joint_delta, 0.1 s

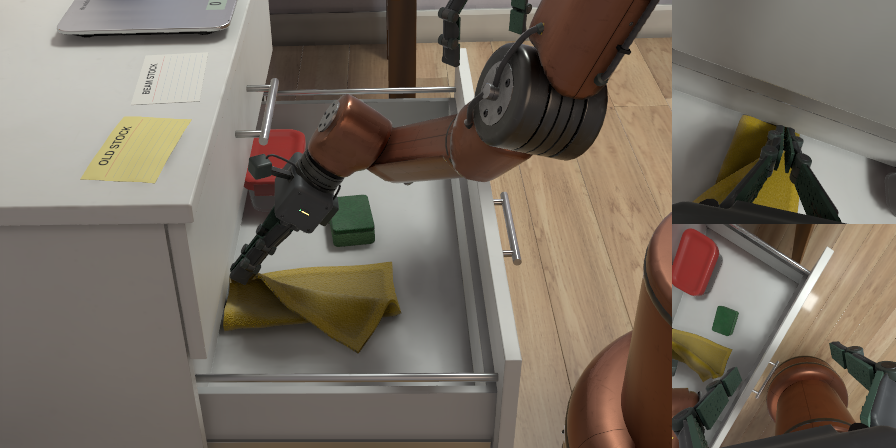R joints 63 27 -78 101 58 -84 87, 510 14 273, 0 0 -100, 0 -100 0, 138. L joints 20 18 -27 54 -20 -52 94, 593 427 50, 39 46 -80, 77 -64 0, 3. Torso joints 289. Camera -300 1033 869, 62 -54 -57, -68 -73 -4

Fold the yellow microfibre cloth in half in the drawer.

L511495497467496520511497
